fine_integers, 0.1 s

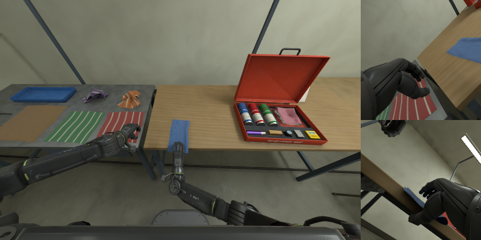R 469 25 -5, 91 -1 -42, 42 -1 91, 57, tips 13 5 104, 17 74 106, 3 74 105, -10 74 103, -23 75 92. L 495 229 107, 33 -6 -94, -93 17 -34, 24, tips 13 -21 105, 17 -58 105, 4 -58 105, -10 -58 102, -23 -60 92. Base. Head 0 49. Camera 131 2 636, 66 0 -75, 0 -100 0
46934,2472,-462,15277,15122,9686,5661,1266,464,10426,1747,7391,10568,288,7378,10539,-1013,7416,10258,-2274,7547,9153,49489,22929,10733,-18560,22242,-3870,2444,1273,-2086,10478,1731,-5784,10506,351,-5795,10512,-1037,-5789,10190,-2348,-5973,9151,0,0,0,16,8513

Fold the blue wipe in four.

47025,2457,139,15277,15121,9686,5658,1271,471,10428,1745,7405,10567,291,7391,10541,-1006,7347,10258,-2257,7494,9179,49478,22936,10740,-18560,22240,-3873,2391,1289,-2092,10480,1729,-5789,10504,349,-5770,10514,-1039,-5783,10193,-2338,-5931,9150,-8,0,0,37,8503
